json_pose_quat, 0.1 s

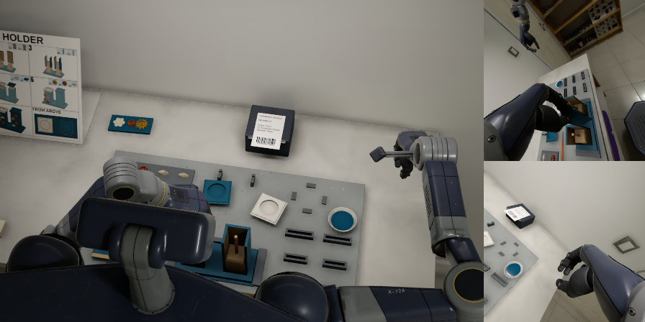R 552 -398 302, 0 0 -100, 98 18 0, 13, tips 15 33 125, 24 60 125, 6 61 125, -10 40 66, -21 39 59. L 337 27 273, 1 -3 -100, -36 93 -4, 0, tips 15 -40 124, 23 -55 125, 9 -55 126, -10 -41 58, -20 -38 54. Base. Camera -419 -242 1621, 57 12 -81, 18 -98 -2
{"right": {"position": [0.552, -0.398, 0.302], "rotation": [0.002, 0.642, 0.767, -0.001], "gripper": 0.013, "thumb": [0.015, 0.033, 0.125], "index": [0.024, 0.060, 0.125], "middle": [0.006, 0.061, 0.125], "ring": [-0.010, 0.040, 0.066], "little": [-0.021, 0.039, 0.059]}, "left": {"position": [0.337, 0.027, 0.273], "rotation": [0.004, -0.183, 0.983, -0.017], "gripper": 0.000, "thumb": [0.015, -0.040, 0.124], "index": [0.023, -0.055, 0.125], "middle": [0.009, -0.055, 0.126], "ring": [-0.010, -0.041, 0.058], "little": [-0.020, -0.038, 0.054]}, "base": [0.000, 0.000, 0.000]}

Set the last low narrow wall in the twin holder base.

{"right": {"position": [0.551, -0.398, 0.302], "little": [-0.021, 0.039, 0.058]}, "left": {"position": [0.345, 0.058, 0.255], "rotation": [0.002, -0.100, 0.995, -0.017], "thumb": [0.018, -0.068, 0.111], "index": [0.021, -0.042, 0.120], "middle": [0.005, -0.041, 0.118], "ring": [-0.010, -0.042, 0.058], "little": [-0.019, -0.038, 0.054]}}
